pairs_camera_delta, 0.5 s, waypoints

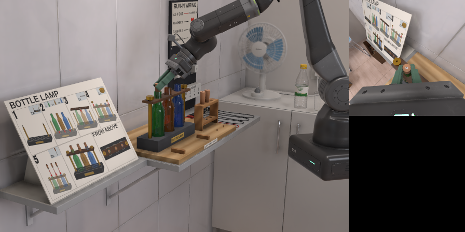R -54 -103 1751, -70 71 -3, -30 -25 92, 19. Camera 586, 2 -97 -26

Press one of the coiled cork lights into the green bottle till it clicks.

position x=-1 y=-6 z=-1 rotation rx=-0.4 ry=+0.1 rz=-0.4 grip=-19
